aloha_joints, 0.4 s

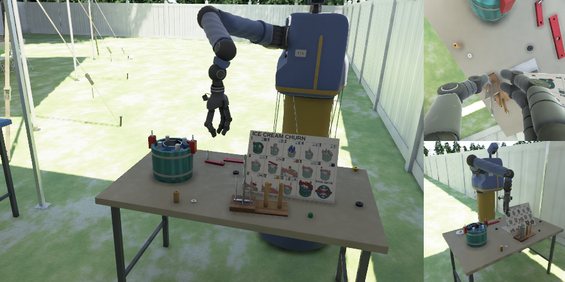R joints 106 28 -122 71 -73 23 -23, 932 -295 313, -5 1 -100, -90 43 5, 22, tips 0 -23 177, 15 21 178, -15 22 178. Torso joints 782. Base. Camera 2351 190 822, -88 -32 -35, -34 94 1
[1.845, 0.497, -2.129, 1.241, -1.278, 0.399, -0.404, 0.14, 0.000, -0.023, 0.177, 0.015, 0.021, 0.178, -0.015, 0.022, 0.178, 0.782, 0.000, 0.000, 0.000]

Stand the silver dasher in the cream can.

[1.801, 0.338, -2.088, 1.082, -1.299, 0.430, -0.357, 0.15, 0.000, -0.023, 0.177, 0.015, 0.021, 0.179, -0.015, 0.022, 0.178, 0.782, 0.000, 0.000, 0.000]
